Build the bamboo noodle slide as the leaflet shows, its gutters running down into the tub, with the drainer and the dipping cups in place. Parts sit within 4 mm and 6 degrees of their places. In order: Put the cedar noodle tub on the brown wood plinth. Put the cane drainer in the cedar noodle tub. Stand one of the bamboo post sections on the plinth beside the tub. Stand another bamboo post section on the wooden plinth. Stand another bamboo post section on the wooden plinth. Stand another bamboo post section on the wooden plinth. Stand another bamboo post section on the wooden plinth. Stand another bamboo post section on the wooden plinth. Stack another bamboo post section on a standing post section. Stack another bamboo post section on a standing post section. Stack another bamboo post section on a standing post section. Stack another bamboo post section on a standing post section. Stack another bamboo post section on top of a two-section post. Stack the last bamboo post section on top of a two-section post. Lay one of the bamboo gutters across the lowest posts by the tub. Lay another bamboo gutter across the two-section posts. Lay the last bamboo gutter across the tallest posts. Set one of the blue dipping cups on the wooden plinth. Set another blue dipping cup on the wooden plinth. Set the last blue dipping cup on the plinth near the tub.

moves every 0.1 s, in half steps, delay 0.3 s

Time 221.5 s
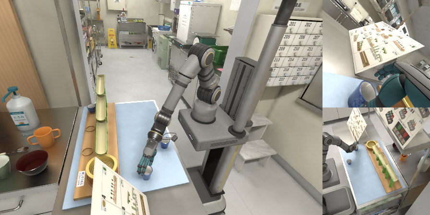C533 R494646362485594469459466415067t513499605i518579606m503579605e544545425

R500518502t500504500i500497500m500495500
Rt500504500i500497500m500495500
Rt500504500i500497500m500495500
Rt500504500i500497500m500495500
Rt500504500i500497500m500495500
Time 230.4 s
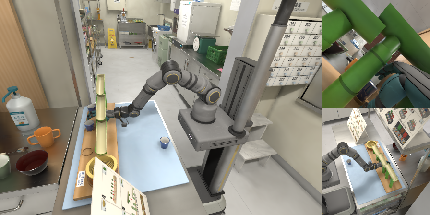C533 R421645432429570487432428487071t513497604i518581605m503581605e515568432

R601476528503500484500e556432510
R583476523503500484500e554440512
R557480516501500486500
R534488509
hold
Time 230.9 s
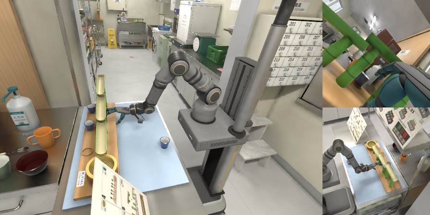C533 R444642438433573488428432486071t513497604i518581605m503581605e525554434

hold
hold
hold
R514490493502502498500t500501500
R531480485502506496500t500506501i500497501m500498500
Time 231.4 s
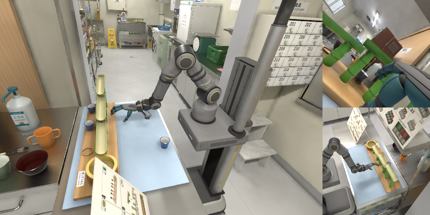C533 R449640439437576488425436486071t513497604i518581605m503581605e529551435

R549476474502516490500t500502500i500498500
R561480469503526484500t500504500i500497500
R565488467501534478500t500507500i500495500m500498500
R566494465501538474500t500499500i500501500m500499500
R566498465499542472500m500501500
R568500463497542470500m500501500
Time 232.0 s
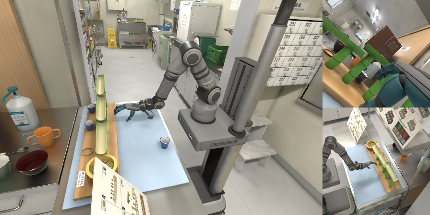C533 R455637436439579493422439491066t513501605i518578606m504579605e536545435

R572502463495544470500
R574502461495544470500
R578506459493544470500
R582506457491544472500
R592508454489544472500
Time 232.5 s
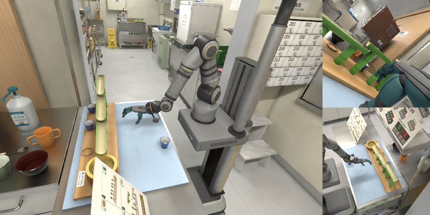C533 R469636430454588507413453514066t513500605i518579606m504579605e551539435

R600510450489544472500
R612512447489542474500
R620514443489540476500
R618516445491534480500
R612516449493526484500
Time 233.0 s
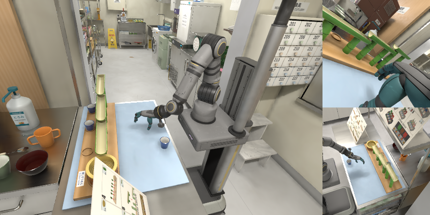C533 R488638420476596512415473545067t513500605i518579606m504579605e559537435

R592518458494518490500
R571518469
R543514482
R522508491
hold
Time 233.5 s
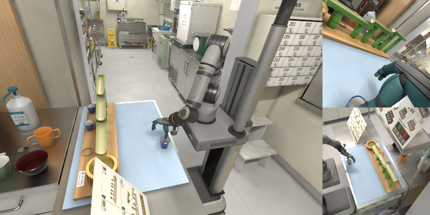C533 R509641410488599510422485561067t513500605i518579606m504579605e561537433

hold
hold
hold
hold
hold
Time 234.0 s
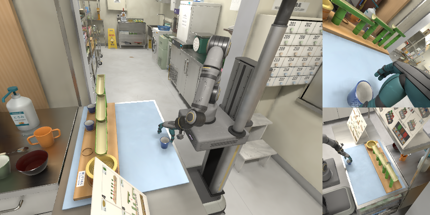C533 R514642408489599509423486563067t513500605i518579606m504579605e562537432

R496498502
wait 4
R498510502498502500500
R500520502
R500532502
R500538502t500502500i500498500m500497500
R500538500t500504500i500496500m500495500
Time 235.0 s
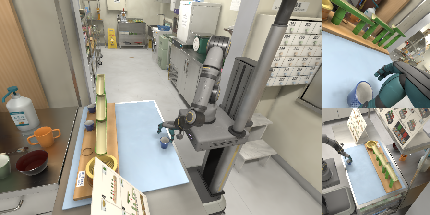C533 R514643408489599509424486563067t513500605i518579606m504579605e562537431

R498534500t500504500m500495500
R498524500t500504500i500496500m500495500
R498516502t500504500i500496500m500495500
Rt500504500i500496500m500495500
Rt500504500i500496500m500495500
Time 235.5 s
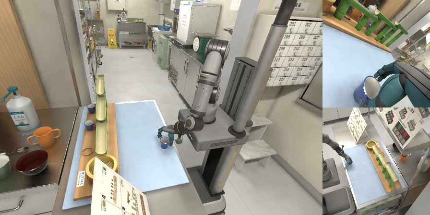C533 R514650408489599509424486563059t513503605i518575606m504575605e559540426

Rt500504500i500496500m500495500
Rt500504500i500496500m500495500
Rt500504500i500496500m500495500
Rt500504500i500495500m500495500
R496498500t500499500i500495500m500500499
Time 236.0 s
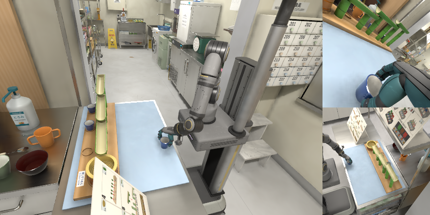C533 R514651408489599509424486563047t513509605i518569606m504567605e559540424

R486484497t500502500i500499500m500499500
R472468495t500507499i500497499m500498499
R448452492500498500500t501513499i500495499m500496500
R426442487502496502500i500494499m500496499
R405436482502492502500t501512499i500493499m500495499
R389430479504490504500
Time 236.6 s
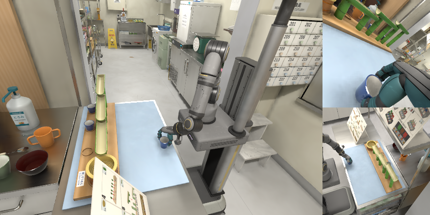C533 R513650407489599509424486563043t513509605i518566606m504565605e559540425

R379430477504486506500
R375430477504486506500
R373432477504484506500e478508489
R371432477504484506500
R369434475504484508500
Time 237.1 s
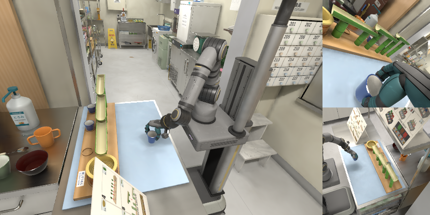C533 R495638404488599510421484559041t513511605i518566605m503564605e557539429

R369438475504484508500
R369440475504484508500
R369442475502484508500
R367446474502484508500
R365450474502484508500
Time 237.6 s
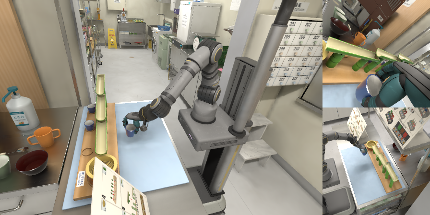C533 R470625399483598511416480550041t513511605i518565605m503564605e551541426

R363456474502484508500
R363464472502484508500
R371480475502484508500
R385498477502486508500
R415520482500488506500
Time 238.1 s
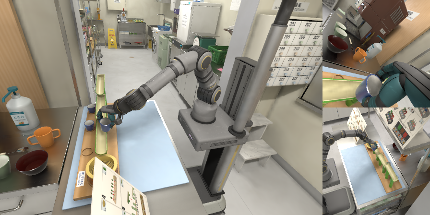C533 R444614394478597511412475541041t513511605i518565605m503564605e540548422

R442534488500492506500e465554483
R470532493
R486520497
R496508500498498502500
hold
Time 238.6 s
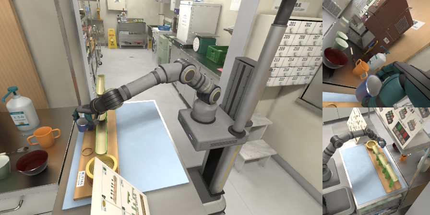C533 R423614390473596511410471533041t513511605i518565605m503564605e526562419

hold
hold
hold
hold
hold
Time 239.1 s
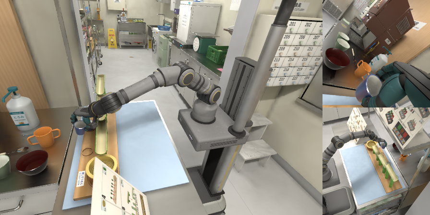C533 R422617389472595510410470532041t513511605i518565605m503564605e526564418

hold
R502498502
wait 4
R496522500498500490500
R492548498497500480500
R490578498495500474500t500512498i499493499
R490594500493500474500
R494602502493500478500
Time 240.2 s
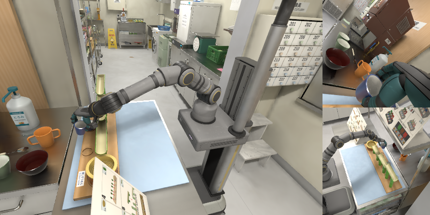C533 R422618389474596509410472532041t513511605i518565605m503564605e524565418

R498598504493500482500
R502586504
R508570504
R508552504
R508538502
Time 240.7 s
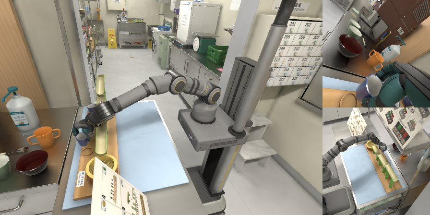C533 R421635388488599506406487533041t513511604i517566605m503564605e518575419

R504528502
R502520502
hold
hold
hold
